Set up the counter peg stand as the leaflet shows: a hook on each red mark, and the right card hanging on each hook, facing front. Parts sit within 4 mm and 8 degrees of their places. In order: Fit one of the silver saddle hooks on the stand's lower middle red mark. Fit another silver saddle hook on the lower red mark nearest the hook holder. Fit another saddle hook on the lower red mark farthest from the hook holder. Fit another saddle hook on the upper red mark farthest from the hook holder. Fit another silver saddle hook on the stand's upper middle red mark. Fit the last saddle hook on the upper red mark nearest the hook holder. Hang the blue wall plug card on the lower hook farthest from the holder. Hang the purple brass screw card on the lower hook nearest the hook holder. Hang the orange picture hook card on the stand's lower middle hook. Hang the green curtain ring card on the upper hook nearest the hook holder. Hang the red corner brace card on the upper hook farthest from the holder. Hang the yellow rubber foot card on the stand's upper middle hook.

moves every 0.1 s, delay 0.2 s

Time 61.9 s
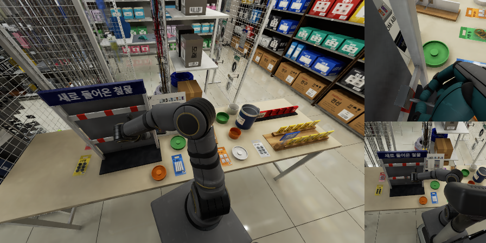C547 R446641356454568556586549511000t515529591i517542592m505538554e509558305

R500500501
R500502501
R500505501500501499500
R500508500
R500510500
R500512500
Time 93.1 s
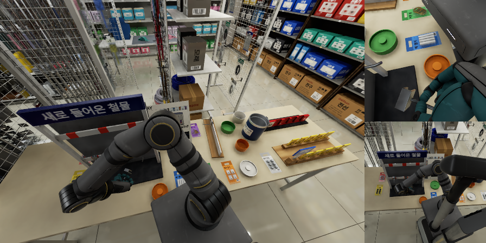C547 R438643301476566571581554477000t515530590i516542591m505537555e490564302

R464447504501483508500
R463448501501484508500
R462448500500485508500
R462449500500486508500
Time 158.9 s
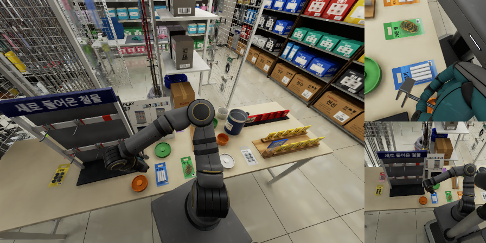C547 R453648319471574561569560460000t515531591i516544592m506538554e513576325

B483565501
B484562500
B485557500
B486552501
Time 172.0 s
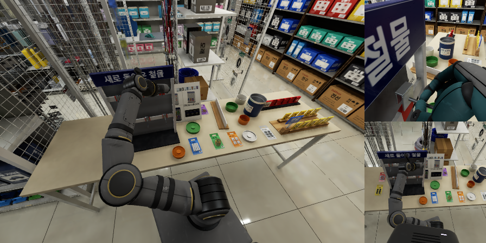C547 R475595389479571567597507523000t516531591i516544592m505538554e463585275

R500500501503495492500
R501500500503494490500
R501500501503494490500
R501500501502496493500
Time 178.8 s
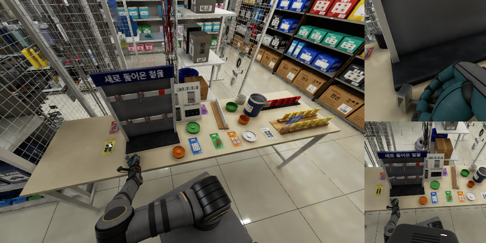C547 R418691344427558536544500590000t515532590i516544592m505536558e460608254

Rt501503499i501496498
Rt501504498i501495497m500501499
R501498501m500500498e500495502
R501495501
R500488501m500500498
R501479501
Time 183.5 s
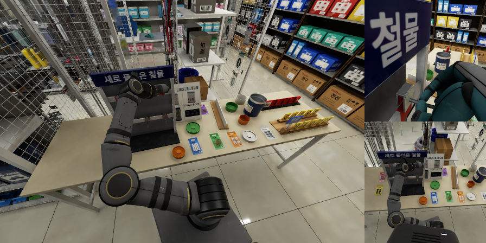C547 R475596390491573568597491523000t515531591i516544592m505537555e461591276

hold
R501500501
R501501501501500500500
R501502501
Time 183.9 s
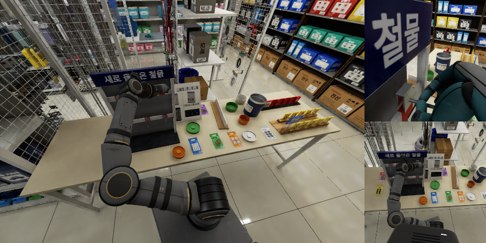C547 R475596390491572568597490523000t515531591i516544592m505537555e460591276

R501503501
R501504501
R501504501
hold
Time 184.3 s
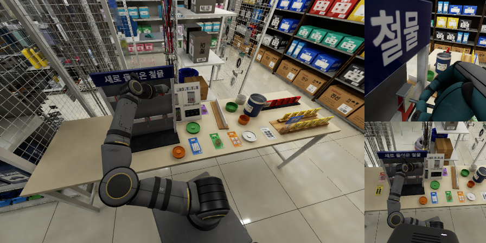C547 R475596390491572569597490523000t515531591i516544592m505537555e460592276

hold
Rt501504499i501495496m500501499
hold
hold
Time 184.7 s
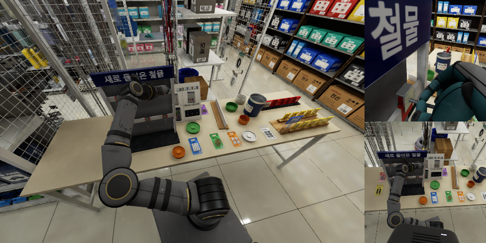C547 R475597390491572569597490523000t515531591i516544592m505537555e460593276

R501503501
R501506502499499500500
R500509501
R500509501
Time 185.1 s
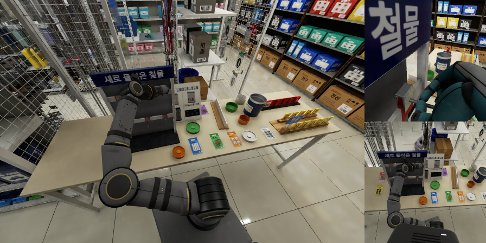C547 R475598390491572569597490523000t515531591i516543592m505538554e460593276

R501508501
R501506501
hold
hold
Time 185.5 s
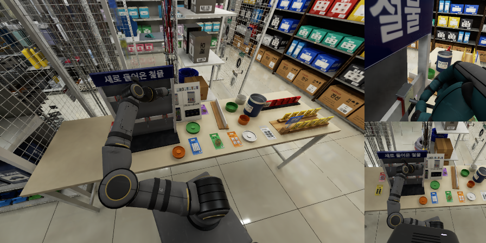C547 R475601390491572568597490524000t515531591i516543591m505538554e460593275

hold
R501501501t500502499i500498499
Rt500499500i500499500
Ri500501500
Rt500498500i500502500
Rt500497500i500503500
Rt500497500i499504500
Rt499493500i498509500m500499503
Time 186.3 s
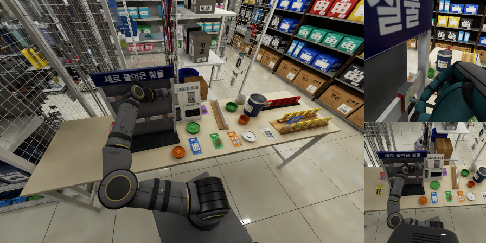C547 R475602390491572568597490524000t516529591i516545591m505538554e460594275

Rt499496499i499508500m500499505
Rm500499504
Rm500500505
R502496497i500501500
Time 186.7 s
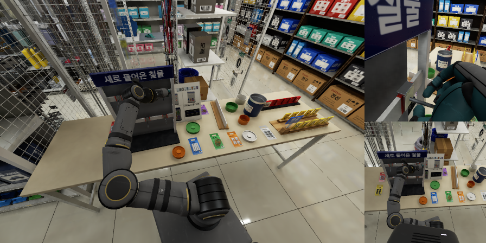C547 R475602390491572568597490524008t515524590i515554591m505537558e460594275

R503488491m500500502
R506480481500500501500m500500502
R509475471500499502500
R517476464499497505500
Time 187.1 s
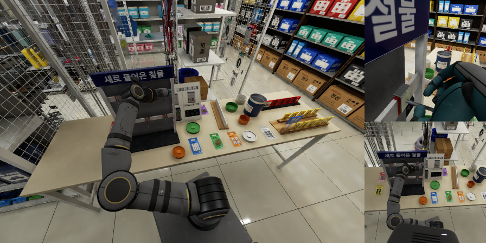C547 R476599388491572568597490524009t514524590i515554591m505537561e460593274

R527480461497493510500
R537494467494492514500
R546513477490494515500
R548531488488497512500
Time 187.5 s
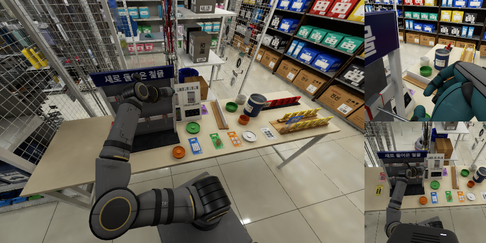C547 R484591374478572565595501531009t514524590i515555591m505537562e466584259

R547543496486500509500
R543549499486502505500e511480516
R540552501485503502500e507485523
R536554501485503499500e504489527
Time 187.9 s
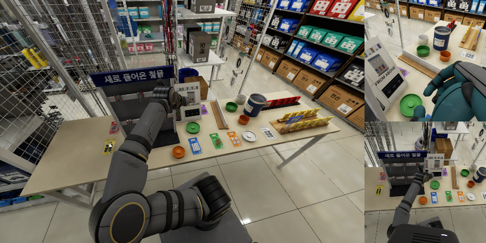C547 R500605370467578553593519531009t514524590i515555591m505537562e473573259

R533556501485503497500
R529557501485502494500
R526559500485501492500e490508537
R522560500484500490500e485517539
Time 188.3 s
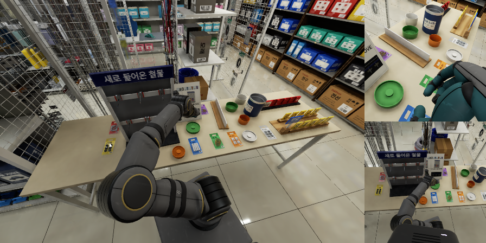C547 R512625369471588538595521524009t514524590i515555591m505537563e474569270

R519562499484500489500
R516562498484499488500
R513563497484498487500
R510561497486498488500
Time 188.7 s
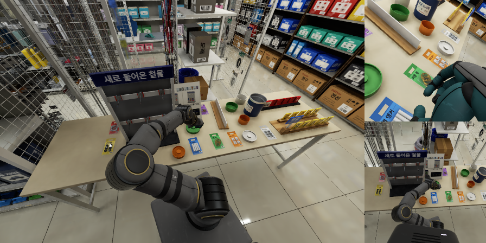C547 R519645368481596522597514521009t514524590i515555591m505537563e471574281

R507558497488498489500
R505550498491498492500
R503542498493499494500
R502529499496499497500
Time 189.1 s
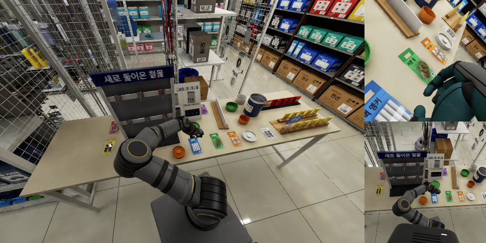C547 R523667367496600505598503522009t514524590i515555591m505537563e466585292

R501515499
R501505500
hold
hold
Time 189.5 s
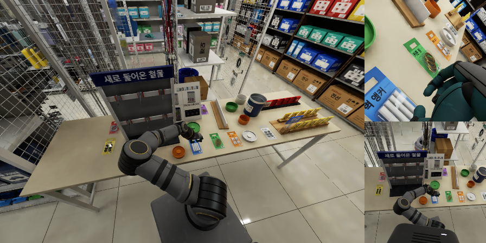C547 R524677366500600500597500523009t514524590i515555591m505537563e464593297

hold
hold
R500499501
hold
hold
R500499500
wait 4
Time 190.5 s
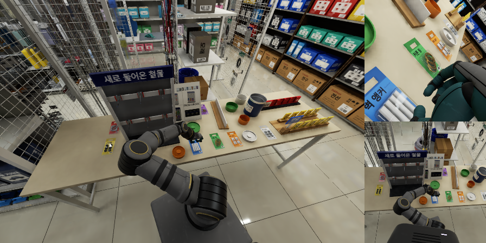C547 R523677366500600500597500523009t514524590i515555591m505537563e464593297

Rt500498504i499504505m500500503
Rt500489511i498514512m499501516
Rt500477514i501527513m498524537
Rt500472510i502526508m498544538
Rt499476503i502519501m499546525
Rt498486499i503509499m500534508
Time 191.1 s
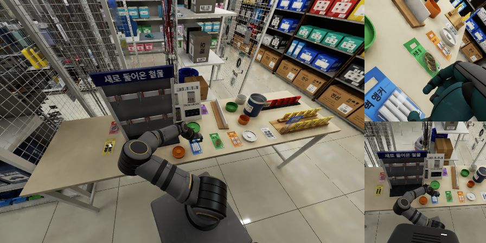C547 R523677366500600500597500523039t515509603i514576605m504545590e464593297

Rm500517500
hold
hold
hold
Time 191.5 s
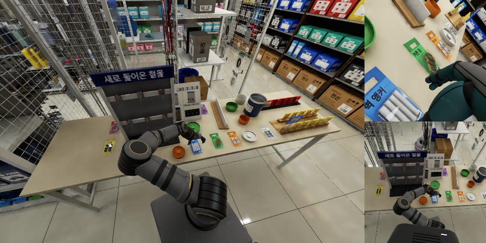C547 R523677366500600500597500523081t513490603i517588605m503588606e464593297

hold
R501510500t500505501i500499500m500498500
R502520500t500508501i500495500m500494500
R502527501i500496500
R502526501i501499499m500494500
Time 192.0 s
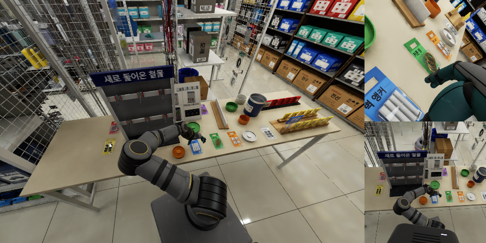C547 R523678366500600500597500523081t513492604i517585605m503588605e464595298

R501523501i501502499m500496500
R501518500i501503498
R500511500t500502500i500506498m500499500
Rt500506501i500504499m500498500
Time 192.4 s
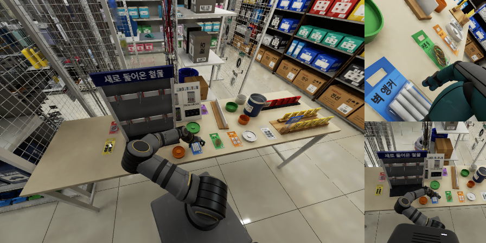C547 R524688366500600500597500523070t513498604i518579607m503582605e464600301

Rt500500501i500506498m500499500
Rt500499500i500502499
hold
Rt500502499m500498500
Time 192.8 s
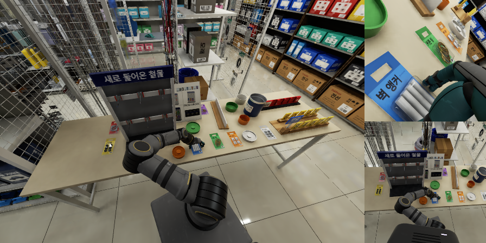C547 R524690366500600500597500523068t513500605i518581607m503580605e464601301

Rt500503499i500503498m500495500
Rt500504500i500503498m500495500
Rt500506500i500508498m500495500
Rt500506500m500495500
Rt500505500m500495500
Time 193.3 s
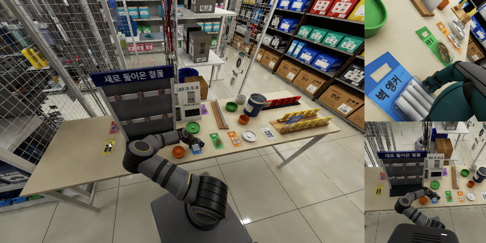C547 R524690366500600500597500523063t513502604i517580607m503576605e464600301

Rt500502500i500501500m500499500
Rt500508500i500495501m500497500
Rt500513500i500492502m500496500
Rt500514500i500493502m500495500
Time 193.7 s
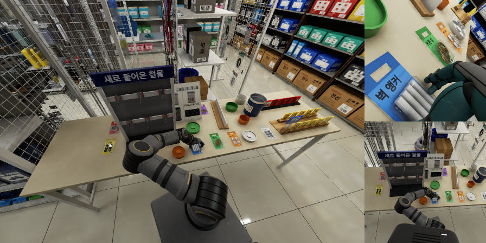C547 R524689366500600500597500523063t513505604i517586605m503574605e464600301

Rt500513499i500494501m500492499
R500498500m501490499
R500495500
R500489500t499511499
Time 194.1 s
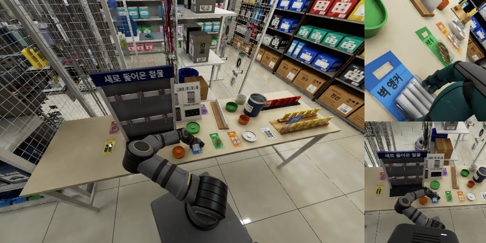C547 R524689366500600500597500523056t513509605i517579607m503576605e464600301

R500482501501500500500
R499472503504501502500
R498464505509502503500
R496458510516503506500
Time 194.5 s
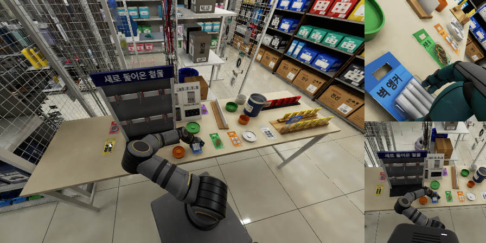C547 R524685366500600501597500523055t513509605i518578607m504576605e464597299

R495456514522504508500
R495455518526505510500
R496455522528506511500
R499454524529506511500
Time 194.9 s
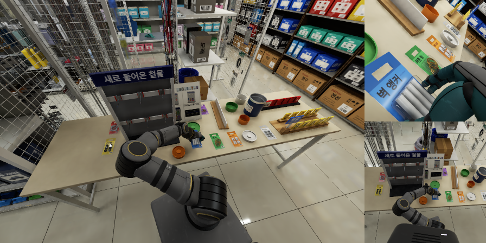C547 R522670371492597522598503519055t513509605i518578607m504576605e465587292

R502452526530506511500
R505449527530506511500
R509446529529506511500
R512445528527506511500
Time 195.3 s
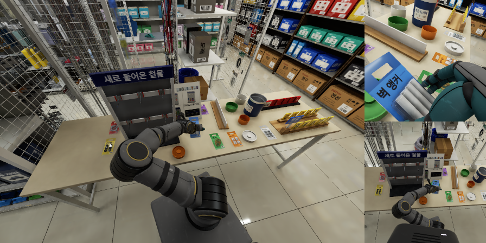C547 R521652380483581556598511515055t513509605i518578607m504576605e470576287

R515446526524505510500
R515451523520504508500
R514459519516503506500
R509474512510502503500
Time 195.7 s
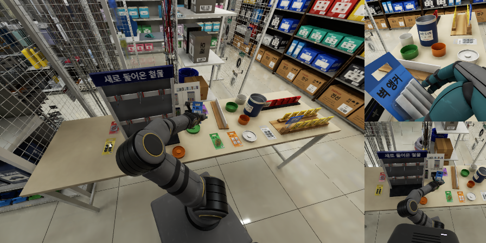C547 R525632391478556580597520513055t513509605i518578607m504576605e483563287

R504488506
hold
R500499501501500500500
hold
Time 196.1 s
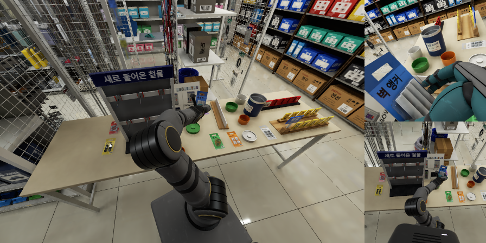C547 R528623395478546586597522513055t513509605i518578607m504576605e487560286

hold
hold
hold
hold
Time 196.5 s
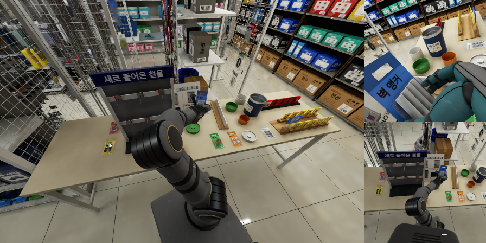C547 R528623395478545586597522513055t513509605i518578607m504576605e488559286

R500501501
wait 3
R496498496497496503500
R492496491493491505500
R489494487491487507500
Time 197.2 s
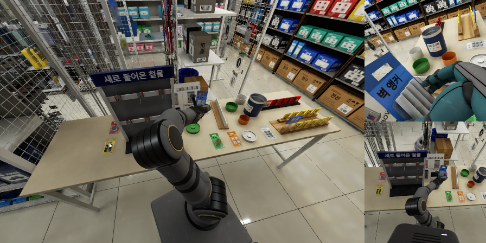C547 R528623395478545586597522513055t513509605i518578607m504576605e489559286

R487495485489485507500
R484495483488483509500
R480496481487481510500
R475497477485479511500
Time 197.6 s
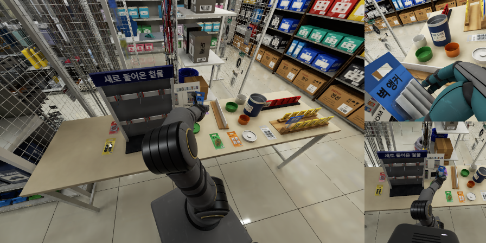C547 R523622390461552576591532525055t513509605i518578607m504576605e499553279

R470499475484477511500
R464500472483474512500
R458502470483472513500
R451505467483472513500
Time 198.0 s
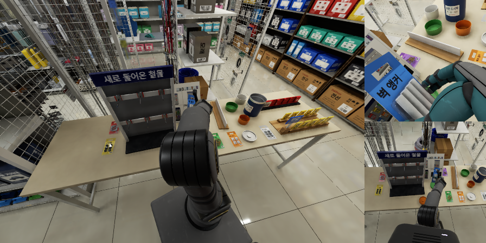C547 R512621381437557552577549540055t513509605i518578607m504576605e506551274

R444508464483472512500
R439513464484472511500
R436516464486474510500
R435520465489477509500
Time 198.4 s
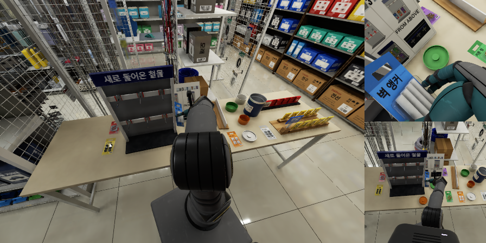C547 R496623369418554520556567549055t513509605i518578607m504576605e509550273

R433522466491479508500
R433524467493482507500
R433525468495484506500e532503538
R436525470498488505500e530508543
